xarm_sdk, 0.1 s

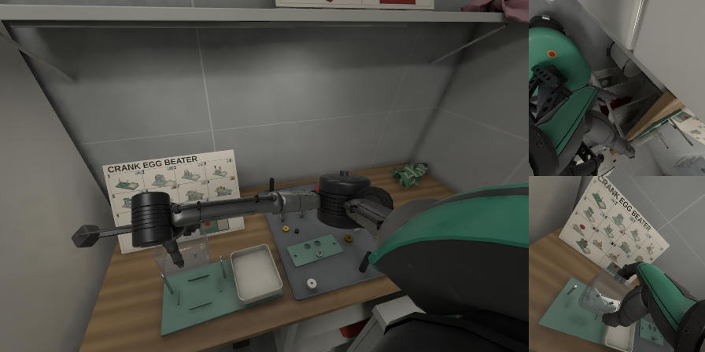R 431 -57 1081, -1 -2 -100, 94 -33 -1, 70, tips 15 4 125, 24 89 125, 7 89 125, -10 42 56, -22 42 51. L 276 232 834, 37 -91 18, -12 15 98, 96, tips 15 12 123, 21 -106 124, 4 -106 125, -13 -107 122, -28 -104 102. Base. Head -34 36. Camera 75 -47 1501, 67 -45 -59, -56 -83 0
right.set_servo_cartesian([431.5, -56.5, 1080.5, -179.6, 1.6, 70.5])
right.set_gripper_position(622)
right.move_thumb(15.0, 3.5, 124.5)
right.move_index(23.7, 88.7, 125.4)
right.move_middle(6.6, 88.9, 125.2)
right.move_ring(-9.7, 42.2, 56.0)
right.move_little(-21.9, 41.7, 51.0)
left.set_servo_cartesian([275.6, 231.7, 834.2, 79.4, -2.9, 22.7])
left.set_gripper_position(850)
left.move_thumb(15.1, 12.0, 123.1)
left.move_index(21.1, -105.7, 124.2)
left.move_middle(4.0, -106.2, 125.3)
left.move_ring(-12.5, -106.9, 121.5)
left.move_little(-28.1, -104.4, 102.2)
base.move(0.0, 0.0, 0.0)
head.move(-33.9, 36.1)

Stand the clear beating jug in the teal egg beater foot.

right.set_servo_cartesian([430.5, -54.1, 1024.3, -179.7, 1.0, 72.0])
right.set_gripper_position(493)
right.move_thumb(15.6, 18.1, 124.5)
right.move_index(23.3, 82.2, 125.6)
right.move_middle(6.4, 80.6, 124.3)
right.move_ring(-9.8, 42.0, 56.0)
right.move_little(-21.3, 40.9, 51.8)
left.set_servo_cartesian([275.2, 230.8, 834.4, 79.4, -3.0, 22.7])
base.move(0.1, -0.1, 0.0)
